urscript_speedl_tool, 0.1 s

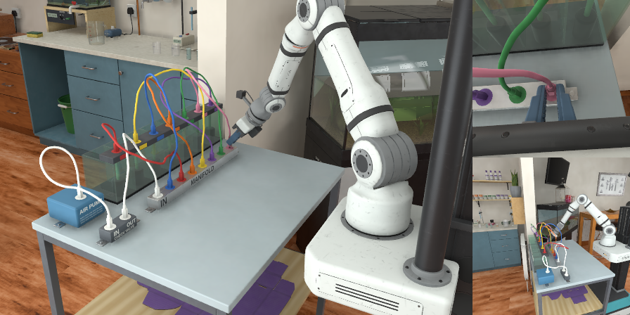R -2 611 1470, -56 77 31, 49 0 87, 14. Camera 671, 1 42 91, 100 -2 0

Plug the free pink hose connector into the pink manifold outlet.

speedl(in_tool([-0.015, -0.001, 0.015, 0.00, 0.00, 0.00]), a=5)
rq_move(255)
